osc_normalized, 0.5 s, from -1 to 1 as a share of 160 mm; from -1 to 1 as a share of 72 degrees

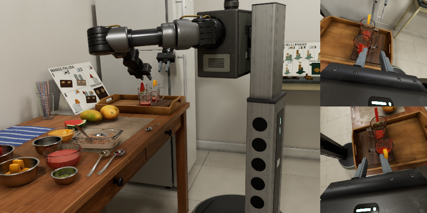R 571 -225 969, -16 65 -74, 97 24 0, 36. L 504 47 961, 20 -79 -58, -97 -24 0, 36. Base. Camera -451 1327 1178, 55 -80 -23, -83 -55 -4

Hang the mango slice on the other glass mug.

[-0.214, -0.050, 0.107, 0.005, 0.001, -0.003, 0.34, -0.214, -0.050, 0.111, 0.000, 0.000, 0.000, 0.35, 0.000, 0.000, 0.000]
